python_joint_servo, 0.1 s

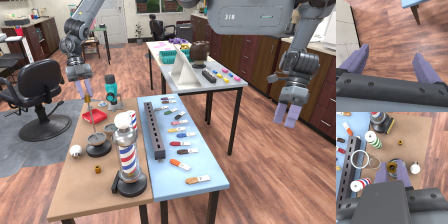R joints 19 108 -70 92 -9 40 56, 323 -618 285, 43 40 -81, 69 -73 0, 22. L joints -30 3 -18 139 11 -82 94, 326 137 243, 42 -20 -88, -90 -5 -42, 94. Torso joints 662. Camera 1006 -120 641, -85 -19 -50, -21 98 -2
right.servo_j([0.339, 1.887, -1.228, 1.606, -0.161, 0.691, 0.983])
right.gripper.move(0.022)
left.servo_j([-0.524, 0.054, -0.307, 2.435, 0.200, -1.433, 1.636])
left.gripper.move(0.094)
torso.move(0.662)

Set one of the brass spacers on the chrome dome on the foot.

right.servo_j([0.327, 1.823, -1.248, 1.561, -0.141, 0.672, 0.963])
right.gripper.move(0.018)
left.servo_j([-0.523, 0.054, -0.307, 2.435, 0.200, -1.435, 1.635])
